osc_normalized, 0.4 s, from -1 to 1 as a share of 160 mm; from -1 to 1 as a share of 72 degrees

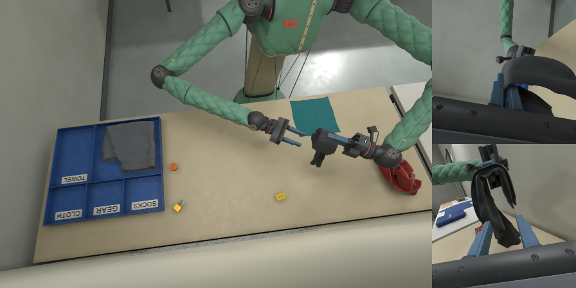R 744 -128 318, 54 84 -3, 84 -54 0, 43. L 783 -49 407, -54 -84 -7, 3 6 -100, 4. Base. Camera 1086 -522 1237, -37 3 -93, 13 99 -2

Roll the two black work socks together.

[-0.002, 0.003, 0.002, 0.000, 0.000, 0.000, 0.21, -0.189, -0.025, -0.097, 0.000, 0.000, 0.000, 0.93, 0.000, 0.000, 0.000]
